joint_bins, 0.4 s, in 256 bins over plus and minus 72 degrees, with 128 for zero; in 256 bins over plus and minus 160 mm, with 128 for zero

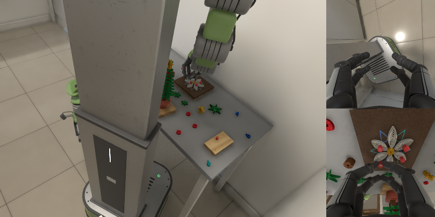R joints -12 4 23 62 143 130 -100, 431 -81 849, -27 11 -96, -41 -91 1, 4, tips 18 -10 146, 18 10 146, -18 5 144, -18 -7 144. L joints 101 -8 -1 47 135 62 -45, -29 273 600, -33 -26 -91, 54 74 -41, 50, tips 18 33 147, 18 -33 147, -18 -33 147, -18 33 147. Torso joints 844. Base. Camera -561 -285 1630, 66 20 -73, 43 -89 13

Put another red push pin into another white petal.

127 128 125 129 131 120 133 0 128 128 128 128 128 128 128 128 128 128 128 128 128 128 128 128 128 128 128 102 128 128 128 128 128 128 128 128 128 128 128 128 128 128 128 128
